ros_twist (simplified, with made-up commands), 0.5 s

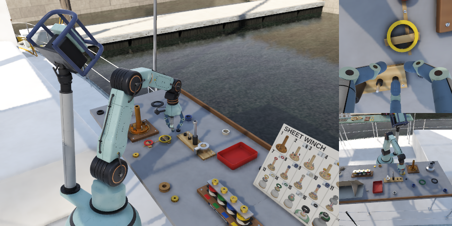R 447 26 83, 0 1 -100, 89 46 0, 34, tips 0 -25 146, 22 12 147, -21 13 146. Base. Camera -633 -838 941, 67 56 -49, 61 -79 -5

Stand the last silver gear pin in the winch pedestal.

twist: {linear: {x: 0.059, y: -0.136, z: -0.013}, angular: {x: -0.21, y: 0.04, z: -0.59}}
gripper: {position: 0.034}
thumb: {thumb_x: 0.000, thumb_y: 0.000, thumb_z: 0.000}
index: {index_x: 0.000, index_y: 0.000, index_z: 0.000}
middle: {middle_x: 0.000, middle_y: 0.000, middle_z: 0.000}
cmd_vel: {linear: {x: 0.000, y: 0.000}, angular: {z: 0.000}}
